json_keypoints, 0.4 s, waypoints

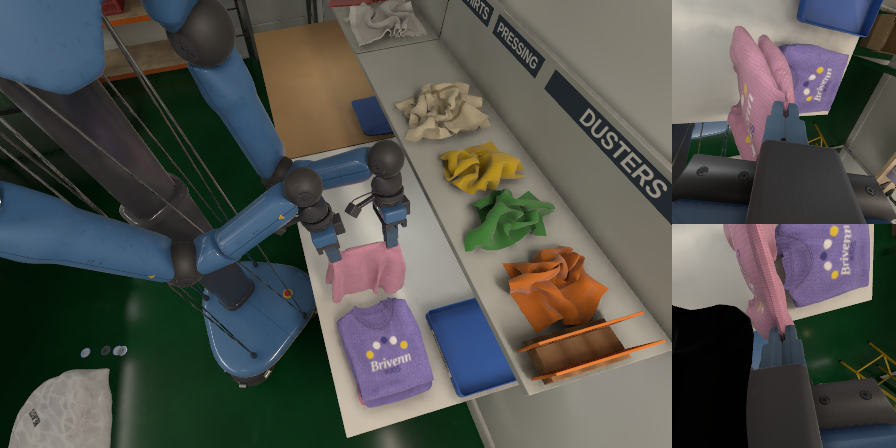R 404 148 302, 30 -1 -95, 74 -63 24, 5. L 492 260 298, 31 -21 -93, 72 -58 37, 4. Base. Camera 621 -104 1002, -33 40 -86, 80 60 -3
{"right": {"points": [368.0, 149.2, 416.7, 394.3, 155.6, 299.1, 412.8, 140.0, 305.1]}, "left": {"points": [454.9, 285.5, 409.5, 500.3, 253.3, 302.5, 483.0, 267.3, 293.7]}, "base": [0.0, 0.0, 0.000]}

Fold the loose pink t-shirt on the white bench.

{"right": {"points": [367.4, 149.5, 416.9, 395.7, 154.3, 300.0, 410.6, 141.7, 304.8]}, "left": {"points": [454.4, 285.7, 409.7, 500.4, 253.2, 303.0, 482.1, 267.9, 293.6]}, "base": [-28.5, 23.0, 0.000]}
